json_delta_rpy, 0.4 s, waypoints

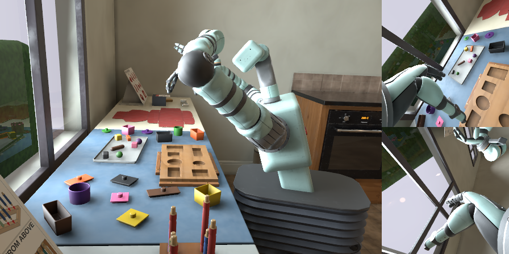R 569 -220 1244, 93 7 36, -16 96 22, 81, tips 13 -10 103, 18 89 104, 3 90 105. L 431 114 1098, 0 0 -100, -100 0 0, 81, tips 13 10 103, 18 -89 104, 3 -90 105. Base. Camera 114 1103 1247, 26 -93 -26, -96 -28 5

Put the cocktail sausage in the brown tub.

{"right": {"position": {"x": 21.0, "y": -60.5, "z": -147.8}, "rotation": {"roll": 34.2, "pitch": 53.3, "yaw": 8.8}, "thumb": {"thumb_x": -0.1, "thumb_y": 0.1, "thumb_z": 0.0}, "index": {"index_x": 0.0, "index_y": -0.1, "index_z": 0.0}, "middle": {"middle_x": 0.0, "middle_y": -0.1, "middle_z": 0.0}}, "left": {"position": {"x": -0.1, "y": 0.2, "z": 0.0}, "rotation": {"roll": 0.0, "pitch": -0.1, "yaw": 0.0}}, "base": {"forward": 0.0, "left": 0.1, "turn_left": 0.0}}
